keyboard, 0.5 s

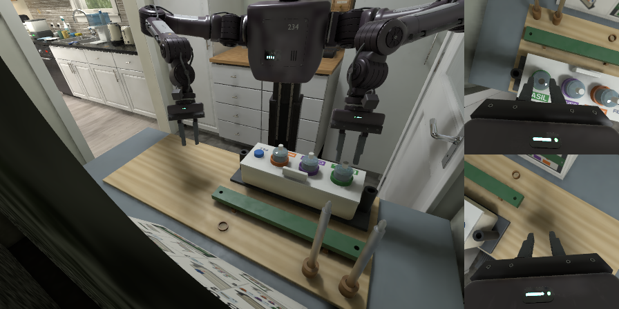R -162 402 622, 4 89 -45, -100 0 -8, 31. L 275 376 465, -15 92 -37, -93 0 37, 31. Base. Camera 549, -4 60 80, 100 6 0

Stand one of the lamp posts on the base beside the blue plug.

L> a44 r29 s69 k4 e4 j2 z3
